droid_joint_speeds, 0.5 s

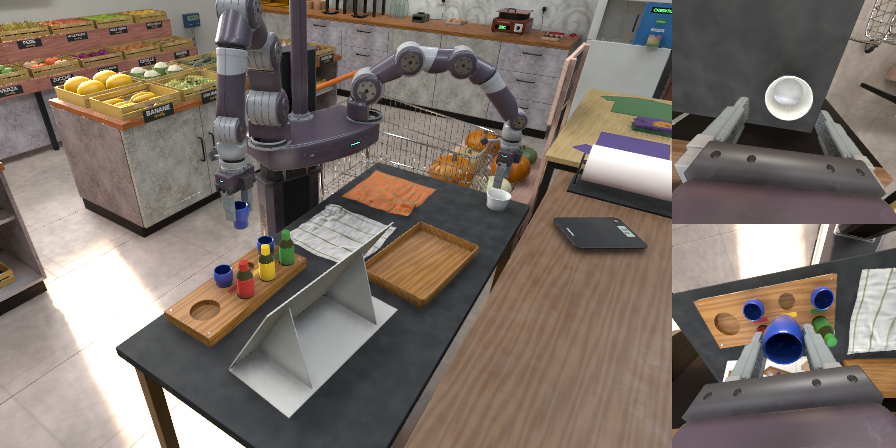R joints 50 9 24 129 1 17 -70, 228 -385 224, 1 -1 -100, -34 94 -1, 53. L joints 47 54 24 58 0 44 -27, 403 555 117, -1 -1 -100, -34 94 -1, 94. Torso joints 822. Base. Camera 1182 -807 836, -66 52 -54, 61 79 2

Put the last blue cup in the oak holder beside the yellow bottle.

[-0.01, 0.41, 0.42, -0.29, 0.08, -0.53, -0.05, 0.55, 0.00, 0.00, 0.00, 0.00, 0.00, 0.00, 0.00, 0.00, 0.000, 0.000, 0.000, 0.000]
